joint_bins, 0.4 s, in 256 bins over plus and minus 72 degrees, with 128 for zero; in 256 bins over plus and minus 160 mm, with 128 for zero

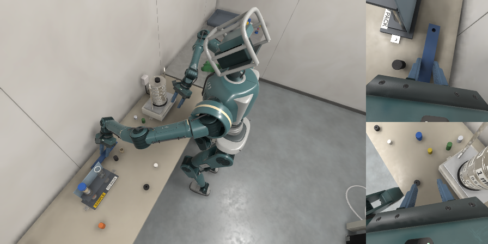R joints 91 34 -104 135 -122 55 45, 320 8 178, 21 49 -85, 91 -41 -1, 50. L joints 75 35 -102 50 -117 78 115, 574 444 39, -1 52 -85, 100 -1 -2, 29. Torso joints 397. Base. Camera -27 731 1085, 22 -55 -81, -90 -43 4

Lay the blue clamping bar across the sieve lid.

111 120 114 123 105 120 122 116 142 145 127 164 123 134 120 0 127 128 128 128
